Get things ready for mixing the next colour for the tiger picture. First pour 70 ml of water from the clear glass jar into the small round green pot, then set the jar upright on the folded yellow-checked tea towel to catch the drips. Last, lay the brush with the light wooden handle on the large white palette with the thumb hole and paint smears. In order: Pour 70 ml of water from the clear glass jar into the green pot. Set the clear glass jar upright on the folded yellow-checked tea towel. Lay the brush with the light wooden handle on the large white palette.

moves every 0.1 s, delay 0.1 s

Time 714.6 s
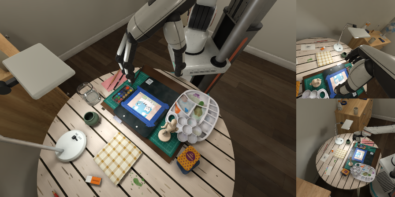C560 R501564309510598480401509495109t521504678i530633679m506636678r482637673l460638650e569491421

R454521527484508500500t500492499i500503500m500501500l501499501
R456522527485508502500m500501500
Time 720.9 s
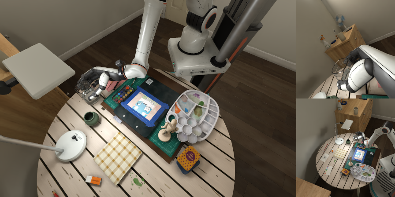C560 R421623333435534432427500569073t522520677i530613678m505614678r482614673l461611655e522513383

R506474490508494502500
R507483487511492502500
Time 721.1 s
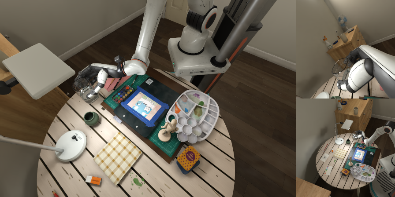C560 R422616331437537432426497567073t522520677i530613678m505614678r482614673l461611655e526509386

R506490486512492502500
R506495488513493502500
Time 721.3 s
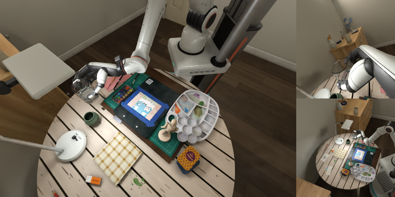C560 R424614328441542431422490561073t522520677i530613678m505614678r482614673l461611655e529507388

R505497490515495502500
R504498492515497502500
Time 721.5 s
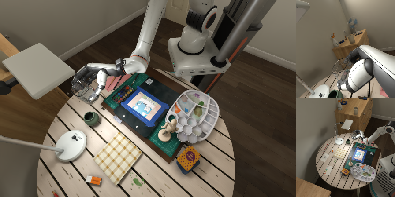C560 R425614326443549434419482556073t522520677i530613678m505614678r482614673l461611655e531506388

R503498492515498503500
R502499492515499503500
